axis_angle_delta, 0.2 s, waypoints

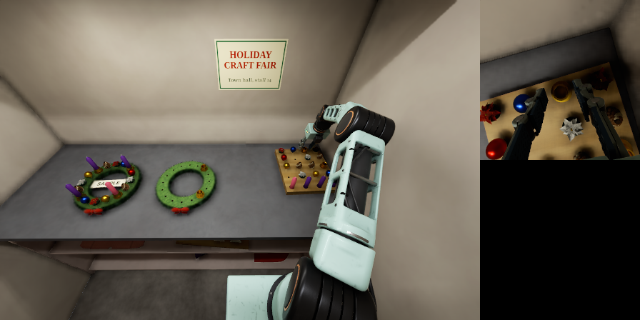R 742 -239 70, 34 1 -94, 0 -100 0, 46. Base. Camera 1 135 725, 70 0 -72, -1 -100 0

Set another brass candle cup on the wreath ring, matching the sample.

position: 0.0 0.0 -1.2; rotation: -0.55 -0.84 0.02 0.1
base: 0.0 0.0 0.0
